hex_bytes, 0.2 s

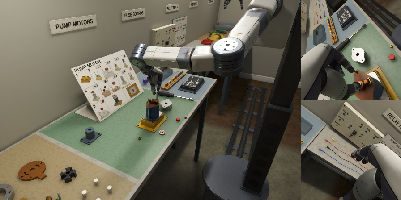R 593 114 1600, 0 100 0, -86 0 51, 96, tips 15 -12 123, 21 106 124, 4 106 125, -13 107 122, -28 104 102. L 29 420 869, 1 100 2, -49 3 -87, 11, tips 15 -28 124, 15 -66 126, 6 -44 74, -10 -40 66, -21 -39 59. Camera 608, 0 48 88, 100 0 0

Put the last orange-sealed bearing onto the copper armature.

80080080080080080000080080080080080080080080080080080080080080080083D82581B7FC7C07E5DCE80183F8008017C77FF800800800800800800800800800
